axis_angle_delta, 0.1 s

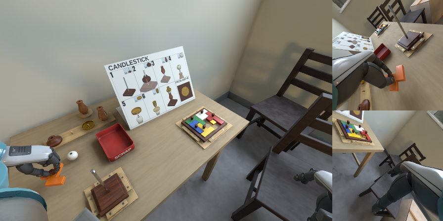R 439 -201 121, 0 0 -100, 100 5 0, 96, tips 15 -12 123, 21 106 124, 4 106 125. L 173 457 72, 0 0 -100, -91 42 0, 2, tips 15 -33 124, 16 -57 125, 7 -43 68. Base. Head 30 42. Camera 179 41 515, 64 37 -67, 50 -87 0

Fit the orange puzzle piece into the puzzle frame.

right position: 0.0 0.0 0.0
left position: 4.3 -2.0 2.5; rotation: -0.01 0.00 -1.00 4.3; gripper: 0.0; thumb: 0.1 -0.9 -0.3; index: 0.2 0.8 -0.3; middle: 0.0 0.0 -0.3
